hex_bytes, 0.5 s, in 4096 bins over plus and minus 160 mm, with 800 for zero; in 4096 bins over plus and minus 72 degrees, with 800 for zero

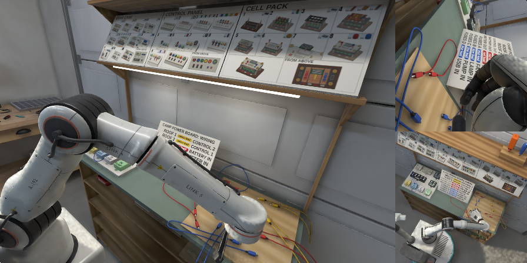R 120 546 510, 38 77 52, -74 -9 67, 9, tips 24 45 154, 25 89 157, 9 62 106, -14 57 94, -30 55 85. Base. Camera 662, 3 40 91, 100 -6 0

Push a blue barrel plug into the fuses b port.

7EE72581481C82C76CEED800800800800800800800800800800800800800800800800800800
